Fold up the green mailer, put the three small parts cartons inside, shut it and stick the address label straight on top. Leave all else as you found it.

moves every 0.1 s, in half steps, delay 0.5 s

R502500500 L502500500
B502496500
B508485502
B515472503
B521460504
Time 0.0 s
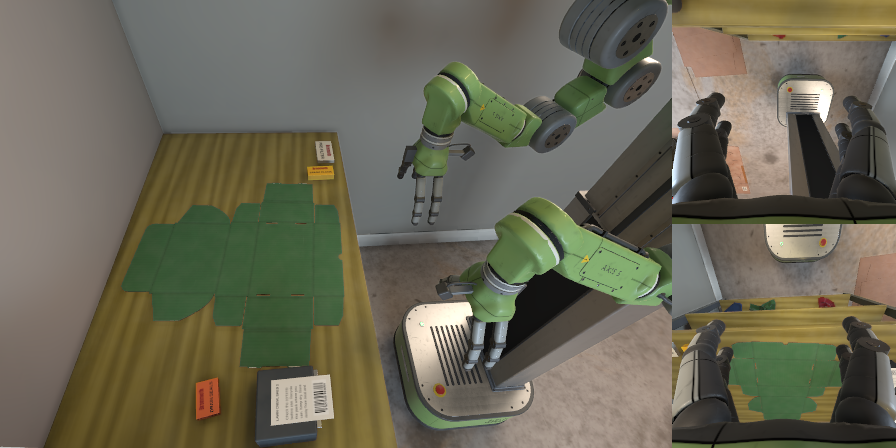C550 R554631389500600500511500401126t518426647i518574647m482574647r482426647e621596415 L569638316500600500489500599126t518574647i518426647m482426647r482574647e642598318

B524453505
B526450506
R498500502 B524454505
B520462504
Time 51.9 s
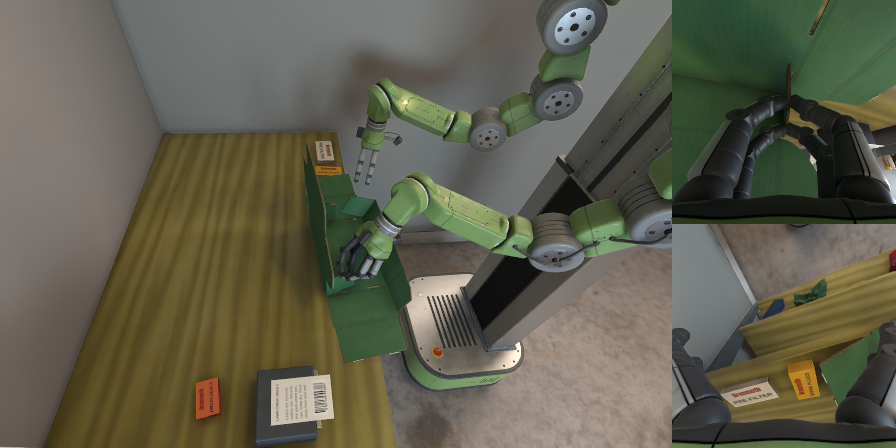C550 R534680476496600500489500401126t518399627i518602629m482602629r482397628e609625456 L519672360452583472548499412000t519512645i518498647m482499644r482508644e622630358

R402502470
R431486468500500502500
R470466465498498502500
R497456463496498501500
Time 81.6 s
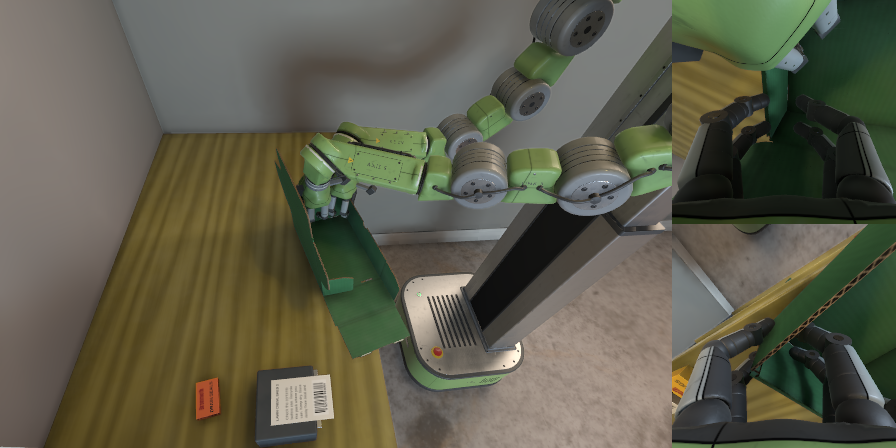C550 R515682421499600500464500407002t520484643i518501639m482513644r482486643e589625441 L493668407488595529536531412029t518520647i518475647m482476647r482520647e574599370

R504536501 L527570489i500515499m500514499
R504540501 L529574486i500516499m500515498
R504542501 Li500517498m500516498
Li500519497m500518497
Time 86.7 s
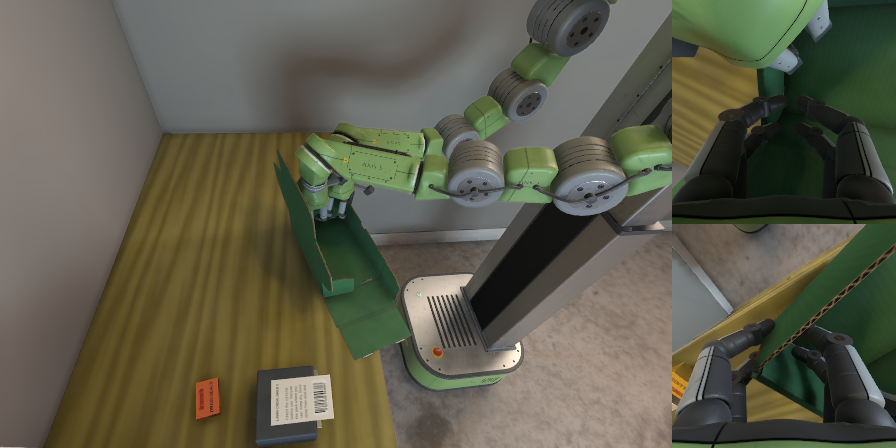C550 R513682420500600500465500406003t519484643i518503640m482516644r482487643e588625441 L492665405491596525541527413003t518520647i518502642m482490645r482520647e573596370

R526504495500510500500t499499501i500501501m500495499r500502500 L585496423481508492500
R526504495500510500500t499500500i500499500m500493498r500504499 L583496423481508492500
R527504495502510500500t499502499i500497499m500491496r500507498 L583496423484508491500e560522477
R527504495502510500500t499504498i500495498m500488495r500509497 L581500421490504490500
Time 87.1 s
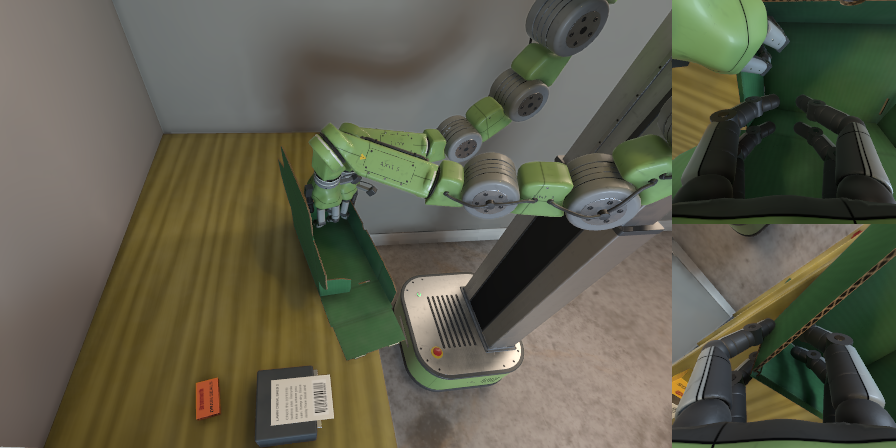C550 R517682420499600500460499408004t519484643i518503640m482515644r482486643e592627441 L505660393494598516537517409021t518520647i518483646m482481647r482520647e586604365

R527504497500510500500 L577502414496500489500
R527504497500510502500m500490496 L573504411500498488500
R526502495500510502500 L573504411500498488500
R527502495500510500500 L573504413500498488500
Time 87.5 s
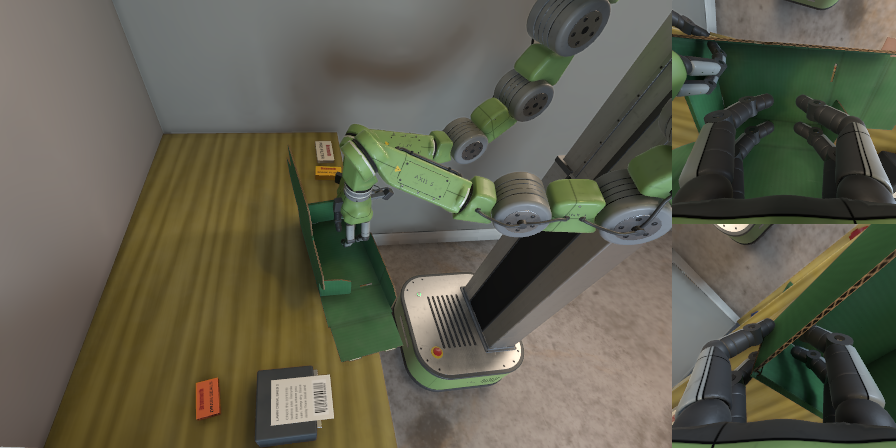C550 R522682419500600500453500412005t519483644i518503640m482515645r482486643e596628442 L523658377499600503532504405024t518520647i518480647m482480646r482520647e600609360

R527502497500510498500 L575504413500498488500
R525502497500510500500 L576514417500498490500
R521502498500508500500 L577526424500498492500e551504490
R517502497500506500500 L578540428e556510497
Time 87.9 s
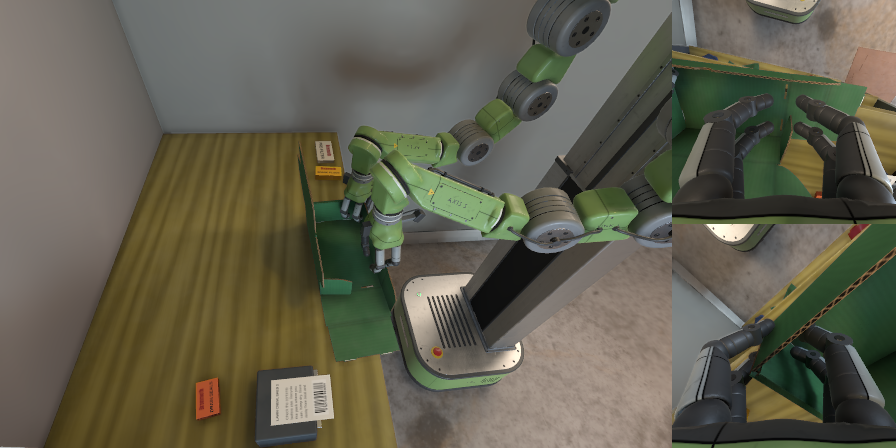C550 R527682418499600500446499416004t519483644i518503640m482515644r482486643e601630443 L539658358505600501532500405024t518520647i518480647m482480646r482520647e613610354

R515502499500506500500t500502499i499497498m499493497r499506498 L579548434
R511502498t499500500i499500500m499496499r499503499 L560540455
Rt500501500i499498499m499494498r499505499 L526518481
Rt499500500i499500500m499496499r499503499
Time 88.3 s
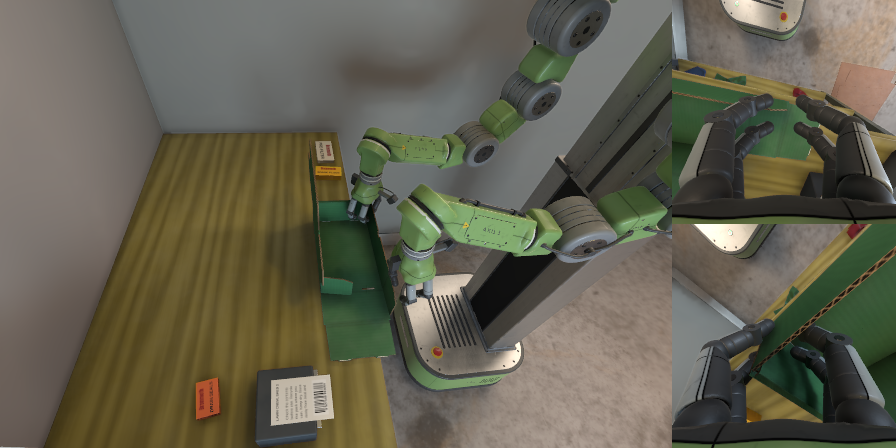C550 R532682417499600500440500420004t519483644i518503641m482515644r482486643e605631443 L555660340512599503533498406024t518520647i518480647m482480646r482520647e624611350

Rm499496499r499503499
R502500502t499502499i499499499r499504498
Rt500503499i499497498m499494498r499507498
Rt500504499i499495497m499491497r499508497
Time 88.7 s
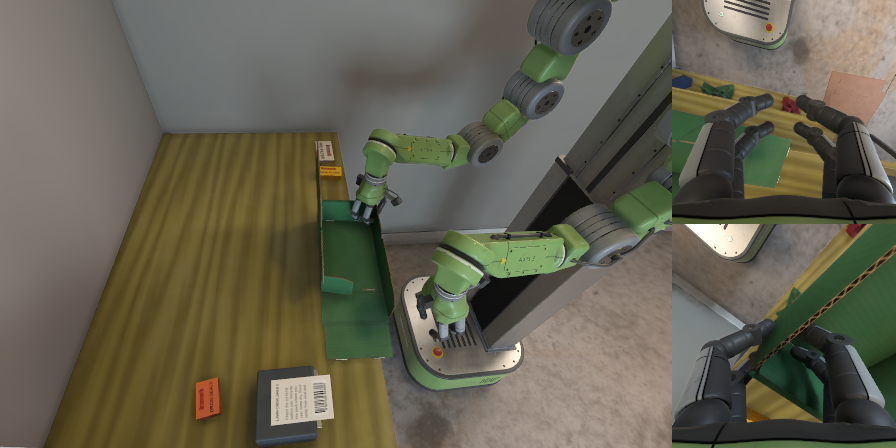C550 R535682417499600500438500422005t519482644i518503640m482515645r482486644e606631444 L569668328513599503534498406024t518520647i518480647m482480646r482520647e633614351

Rt500503499i499496498m499493497r499506498
Rt499504499i499495498m499491497r499508498
Rt499500500i499499500m499496499r499503500 L500500502
Ri499499500m499497499r499503500
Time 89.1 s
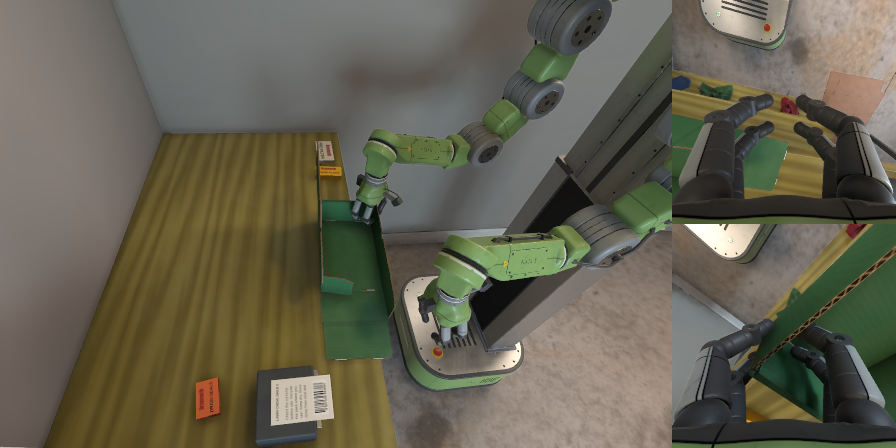C550 R535682417499600500438500422005t519482644i518504640m482515645r482486643e606631444 L568669328514599502533497406024t518520647i518480647m482480646r482520647e632614351

Rt500502499i499497498m499494498r499505498
Rm499495498r499504498 Lt500503500i500496500m500496500r500503500
R500502502500494500500t500501500i500499500m500498500r500501500 L504498501t500509500i500491500m500491500r500509500
R502502502500490500500t500499500i500501500m500501500r500499500 Lt500514500i500486500m500486500r500514500
R502500502t500498500i500502500m500502500r500499500 Lt500517500i500483500m500483500r500517500
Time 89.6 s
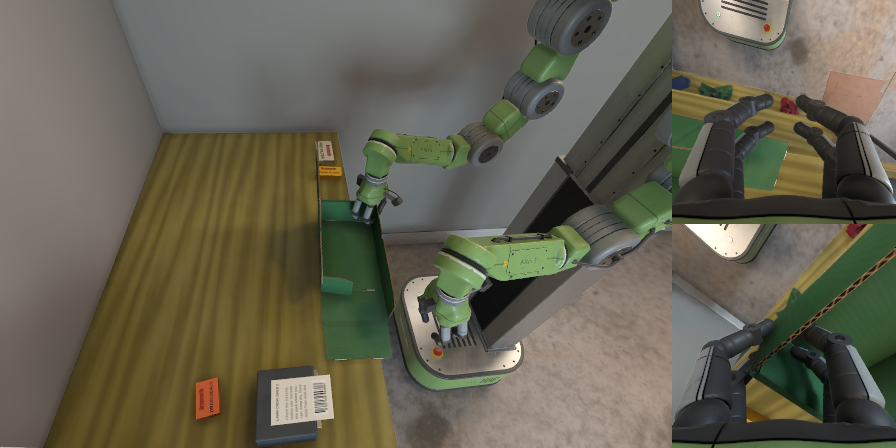C550 R535682417499600500438500422005t519483644i518504640m482515645r482486644e606631444 L568669328514599502533497406024t518520647i518480647m482480646r482520647e632614351

Rt500497500i500502500m500503500r500498500 L502500500t500518500i500481500m500481500r500518500
R500500500t500497500i500503500m500503500r500497500 Lt500518500i500481500m500481500r500519500
Rt499492501i500511503m500509501r500491501 Lt500518500i500481500m500481500r500519500
Rt499490502i500524505m500513501r500488502 Lt500518500i500481500m500481500r500519500
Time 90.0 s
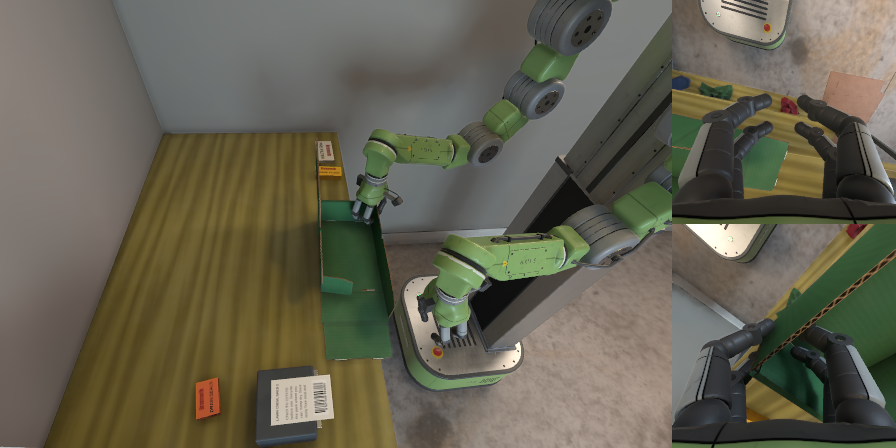C550 R535683417499600500440500420005t520483644i518504640m482515645r482485644e606631444 L568669328514599502533497406035t518526647i518475647m482475647r482525647e633614351

Rt499492502i500521505m500511501r500489502 Lt500517500i500481500m500481500r500519500
Rr500493502 Lt500517500i500481500m500481500r500519500
Ri500506502r500496501 Lt500510500i500487499r500513499
Ri500503501m500501501 Lt500508499
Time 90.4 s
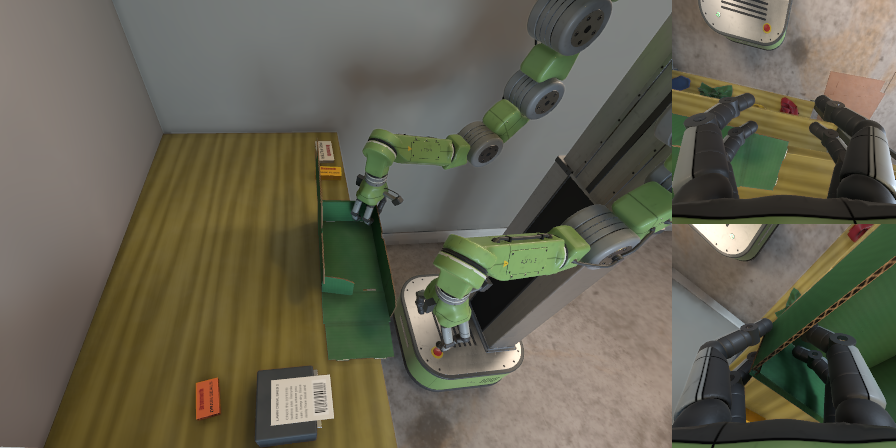C550 R535683417499600500441500419012t520479644i518507640m482518645r482483644e606631444 L568669328514599502533497406078t518548647i518454647m482454647r482546647e633614351

R502488500 Lt500503500
R502448500 Lt500501500
R502412500500498500500
R499404496500494500500
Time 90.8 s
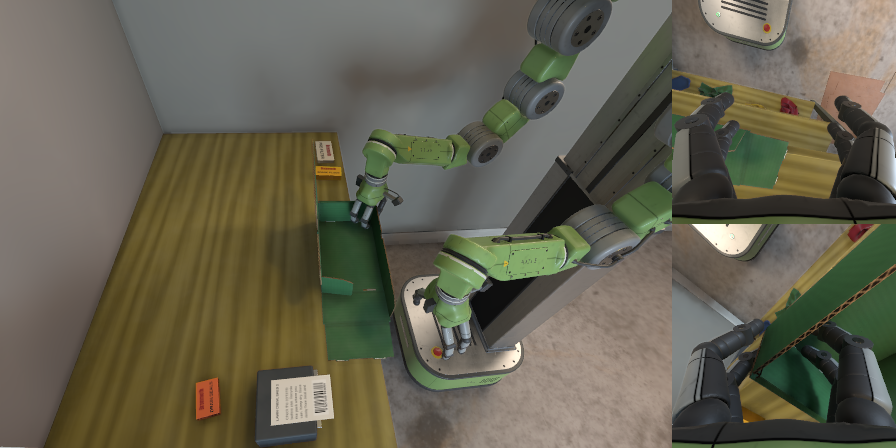C550 R535683417499600500441500419042t519470646i518528646m482530646r482471646e606631444 L568669328514599502533497406125t518570647i518429647m482429647r482571647e633614351

R494420491500486498500
R484456478500466498500
R474492466500450498500
R471508461500442500500
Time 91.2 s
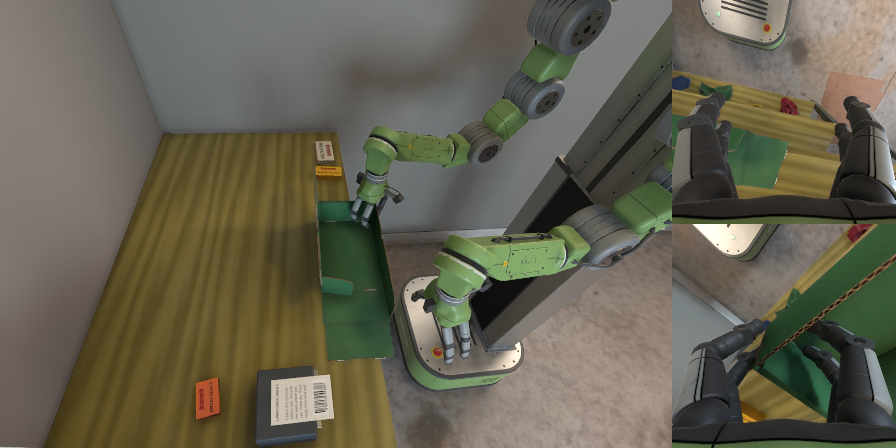C550 R534675417499600500441500419044t518470646i518530646m482531647r482470646e605628443 L568669328514599502533497406126t518574647i518426646m482426647r482574646e633614351

R471510461500442500500
R473510462500442500500
R475516462498446500500
R485540464498462502500e485494485 Le498502500
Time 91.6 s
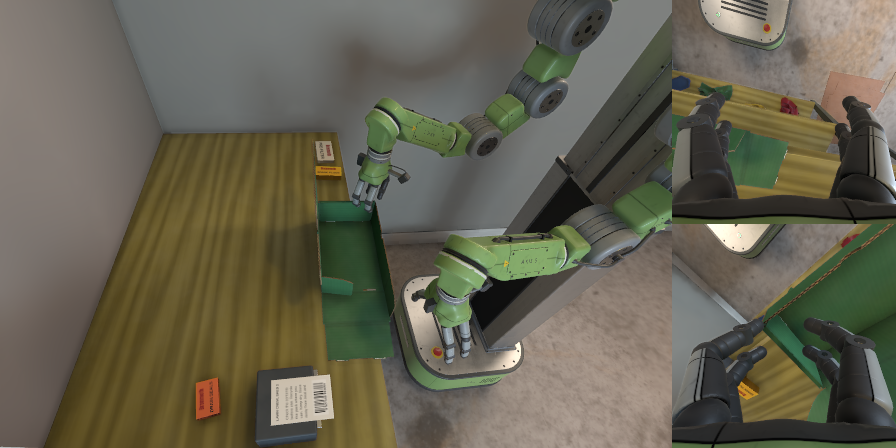C550 R532662413500600500457500410044t518470646i518530646m482531647r482470646e599623440 L569669328514599502533497406126t518574647i518426646m482426647r482574646e633614351

R496570469500480502500e498508489
R502592480500492502500e503526495 Le498502500
R504598493
R502580498
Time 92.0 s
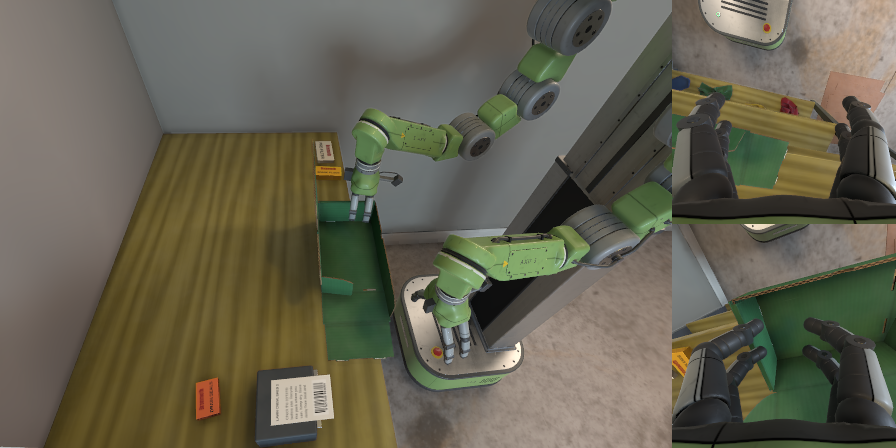C550 R525665405500600501500501400044t518470646i518530646m482531647r482470646e592620435 L568669328514599502533497406126t518574647i518426646m482426647r482574646e633614351

R504554503 L502498502
R507538506
R507538507t500499501i500502501m500502501
R507538507501502496500r500500501
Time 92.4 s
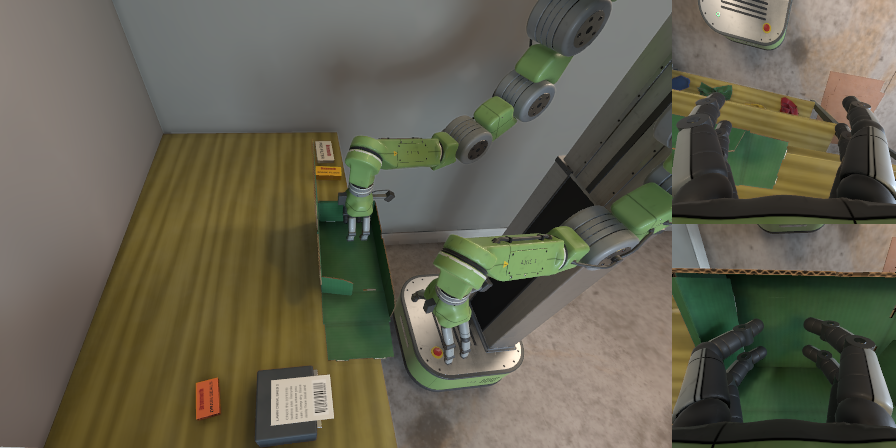C550 R524681399501600501514501401044t518470646i518530646m482531647r482470646e592624434 L568669328514599502533497406126t518574647i518426646m482426647r482574646e633615351

Ri500503502m500503501
Rt500499502r500500502
Ri500504503m500504502
L494500501
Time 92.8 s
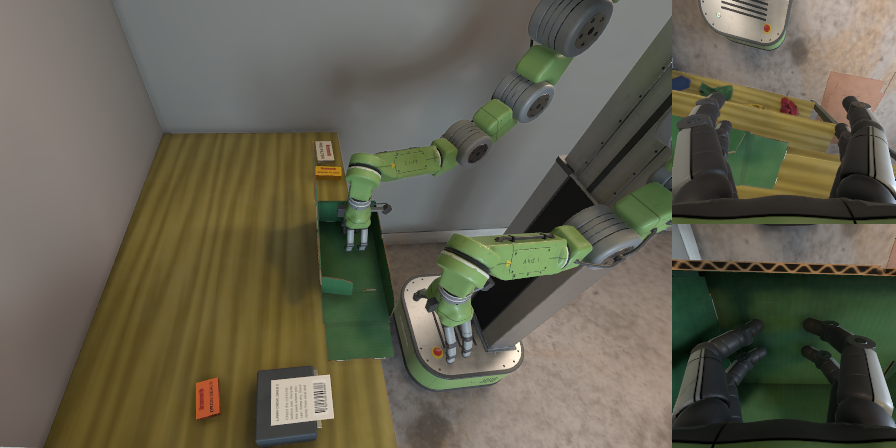C550 R523686398498600500514500401043t519470646i518529645m482529646r482470646e592624433 L570668329513599502533497406126t518574647i518426646m482426647r482574646e633615351

Ri500504503m500504502r500499502 L490500500
Ri500505503m500505502
hold
Ri500506502m500506501
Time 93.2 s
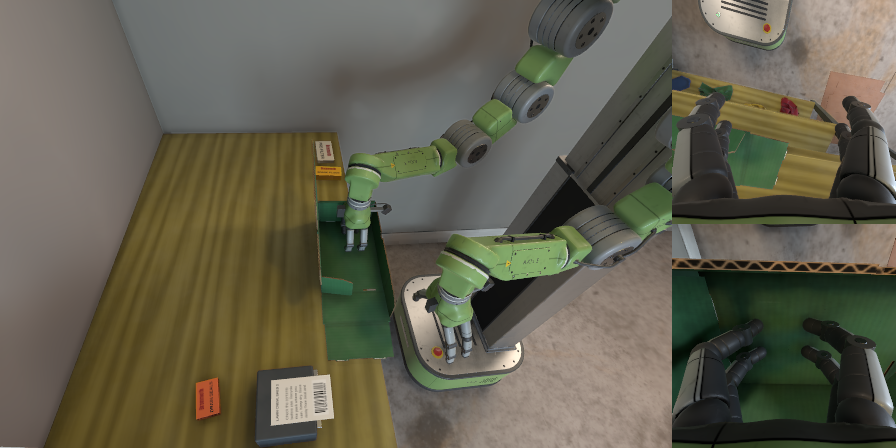C550 R523686398499600500514500401043t519470646i518529645m482529646r482470646e592624433 L569669329514599502533497406126t518574647i518426646m482426647r482574646e633615351

hold
Ri500507502 Lt500501499i500499500m500499499r500501500
Rt499498501m500506501 Lt500506496i500494497m500494496r500506497
Rm500507501r500498501 Lt500516491i500484492m500484491r500516492
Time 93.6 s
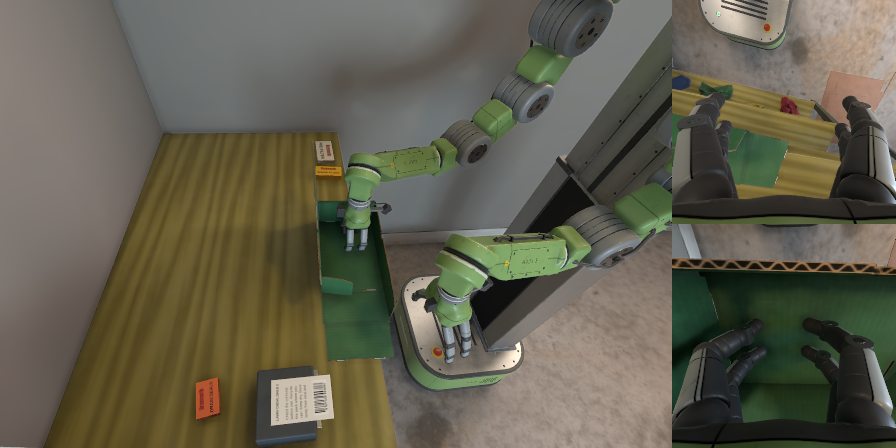C550 R523686398499600500514500401043t519470647i518528646m482529647r482470647e591624433 L569668329513599502533497406126t518574647i518426646m482426647r482574646e632615351

Rt499497501i500508502 Lt500523484i500477485m500476485r500524485
Lt500521484i500477485m500477485r500523485
Lm500485489r500515489
Lr500507494
Ri500509503r500497502 Li500498498
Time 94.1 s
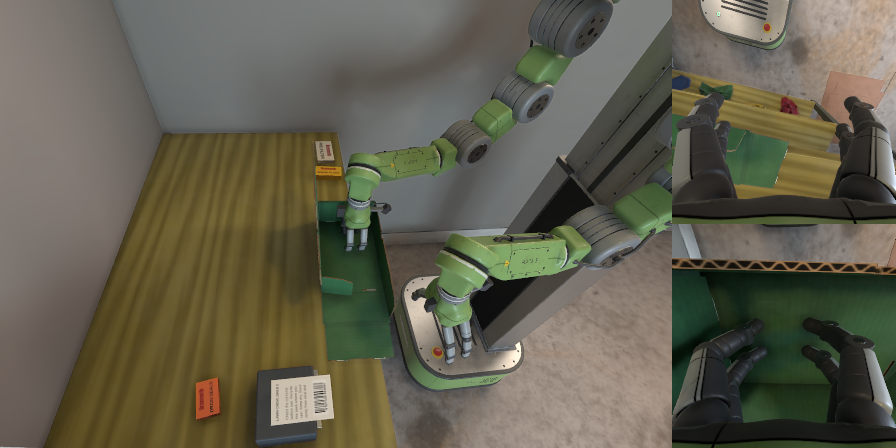C550 R523686398499600500514500401043t518470647i518529646m482529646r482470647e591624433 L569668329513599502533497406126t518580643i518420644m482421644r482580644e632615351

Rt500496501m500507502
L492510498
Ri500510503 L484534497500502500500
L476556495500504500500
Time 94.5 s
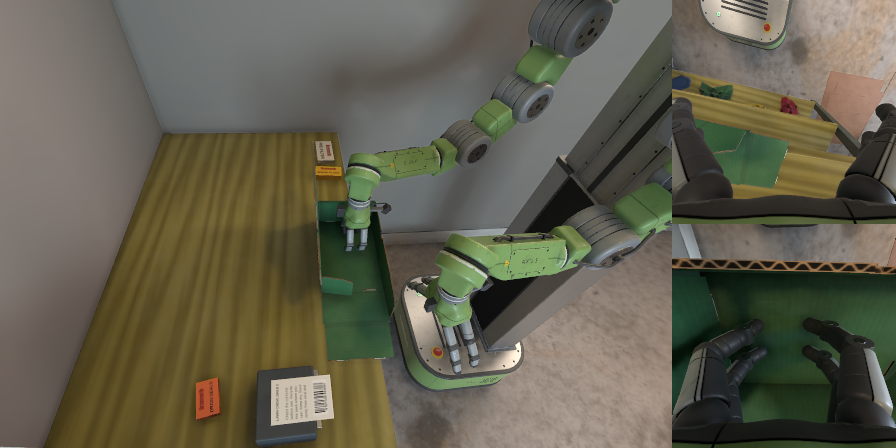C550 R523686398499600500514500401043t518470647i518529646m482530646r482470646e591624433 L569668329514599502533497406126t518601628i518398629m482399629r482602630e632615351

Rt499496501i500511502 L472564496500504500500
Ri500511502r500496501 L472556498498500500500
Ri500512502 L470530506496484499500
Ri500512503 L470508516496470499500
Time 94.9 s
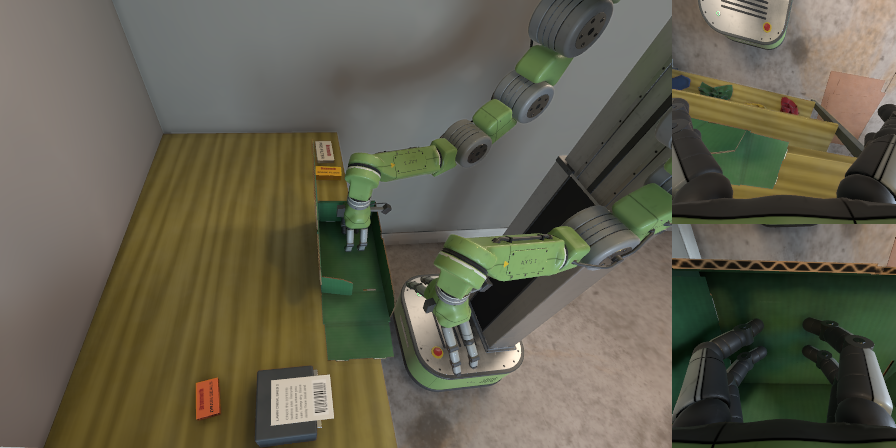C550 R523686398499600500514500401043t519470647i518529646m482530647r482470647e592624433 L568671328514599502533497406126t518601627i518398629m482398629r482602629e631616351

Rr500496502 L476498530494464501500
Rt499495502i500513503 L483498543496468501500
L487500554498482500500
Rm500508502 L485502566m500497497
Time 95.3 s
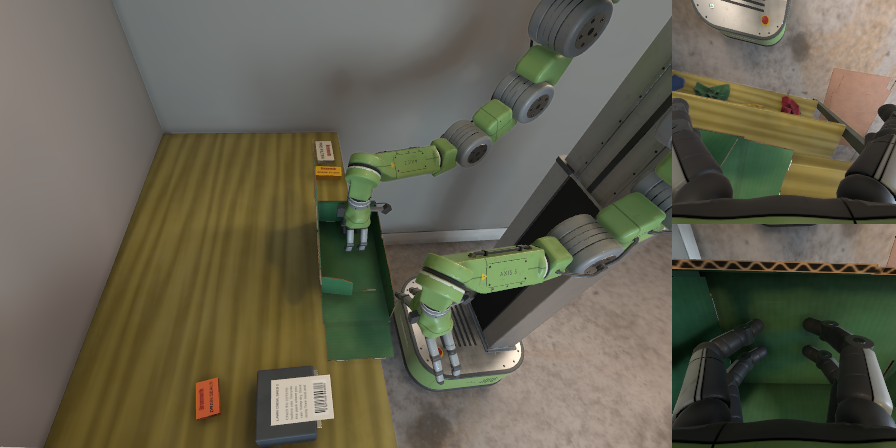C550 R523686398499600500514500401043t518470646i518529646m482530647r482470646e592624433 L562682328514599501536496407126t518601627i518398629m482398629r482602629e626620349

Ri500514503m500508501 L482502586m500495496
Rr500495501 L484502591m500492493
Rt499495501i500515503 L488502557m500492493
L494502519m500495495
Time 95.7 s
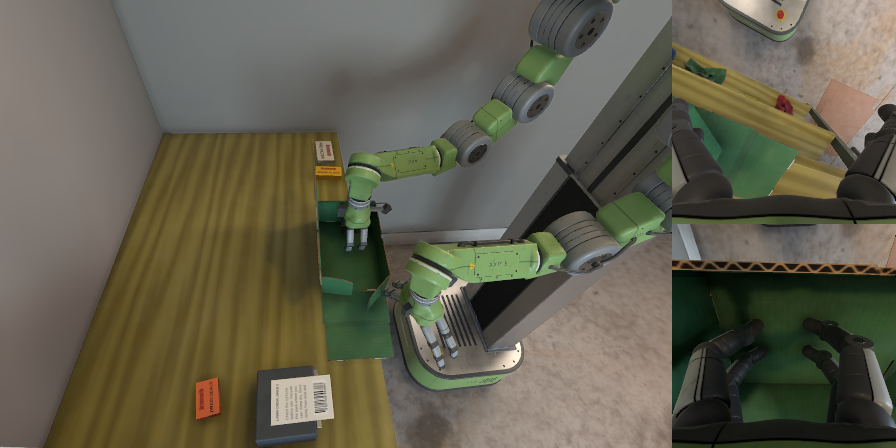C550 R523686398499600500514500401043t518470647i518529646m482530647r482470647e592624433 L559681337513599501555493417126t518601627i518398629m482402632r482602629e625619351

Ri500515503
Ri500516503m500506501
L496502499500500500500
Ri500517502
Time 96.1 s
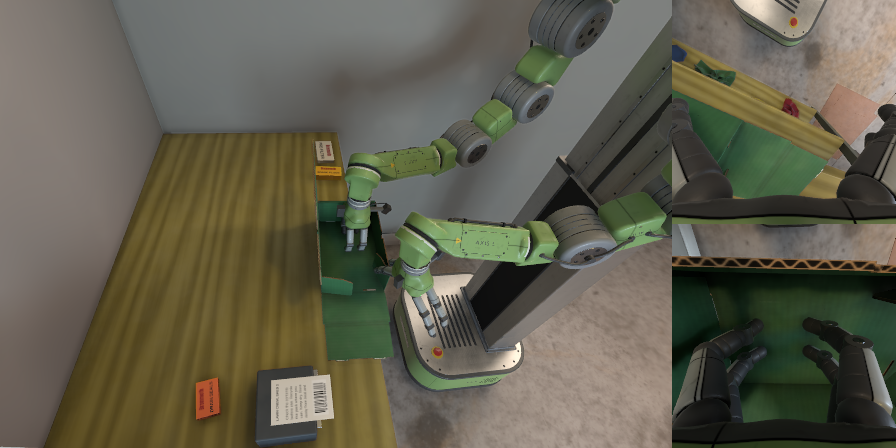C550 R523686398499600500514500401043t518470647i518529646m482531647r482470647e591624433 L557681352514599501555493417126t518601627i518398629m482398629r482602629e624617353

Rt499494501 Lm500495496
Rm500505501
Ri500518502r500494502
Lm500500499
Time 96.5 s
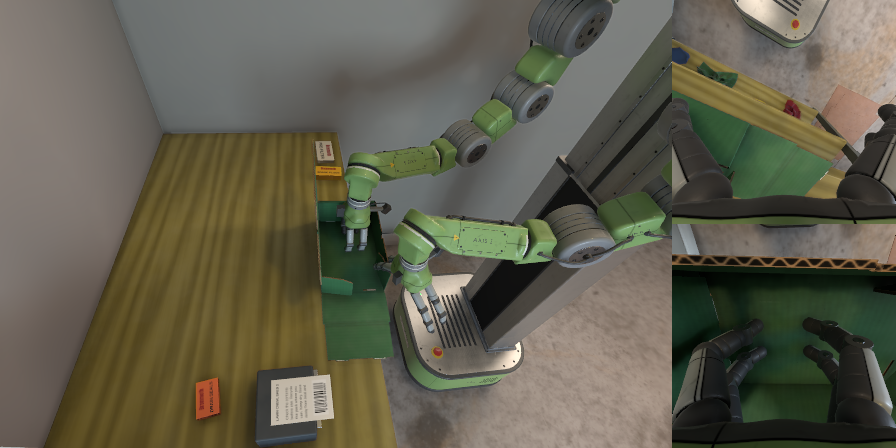C550 R523686398499600499514500401043t518470647i518529646m482532647r482470646e591624433 L557681352514599501555493417126t518601627i518398629m482398629r482602629e624617353

L496504499m500501501
Rm500504501 Lm500502501
Rt500493501i500518502
Lm500501501
Ri500519502r500493502 Lm500499499
Ri500519503m500503502
hold
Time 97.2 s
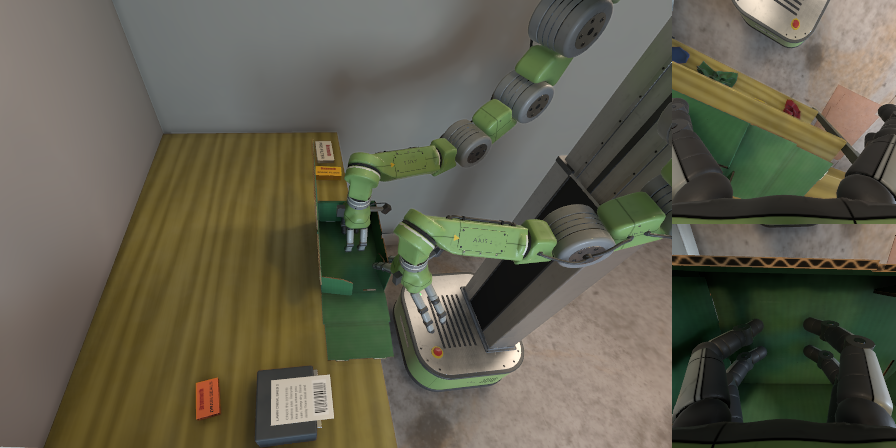C550 R523686398499600499514499401044t518470646i518530646m482532646r482470646e592624433 L557681352514599501555494417126t518601627i518398629m482396627r482602629e624617353

Rt500494502
Lm500500499
Rm500503501 L501502476
Rr500493502 L505502438
L501504406502508500500
L493506393502520500500m500495496
Ri500517502 L498512408501510504500m500496497
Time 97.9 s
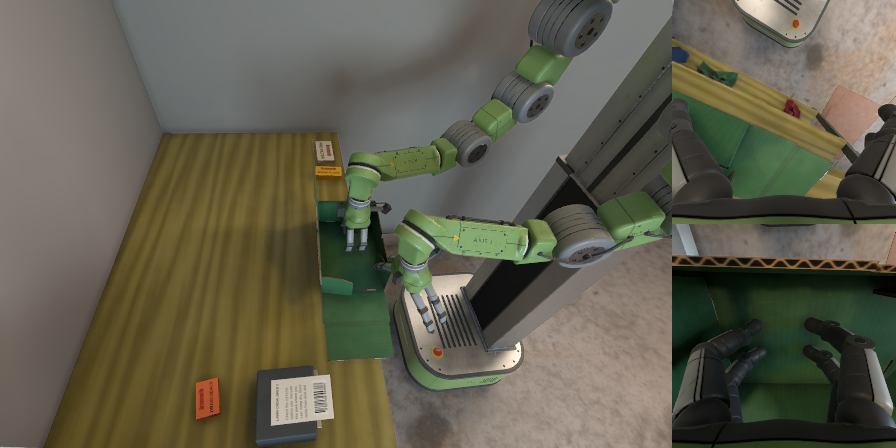C550 R523686398499600499514499401046t518469646i518531647m482531647r482470646e592624434 L557681352514599501555494417126t518601627i518398629m482398629r482602629e624617353

Rt499495501 L519524438500486512500
L539536467496464520500
Rm500502500 L552542486495448525500m500499499
Rt499496501 L556546495497442526500
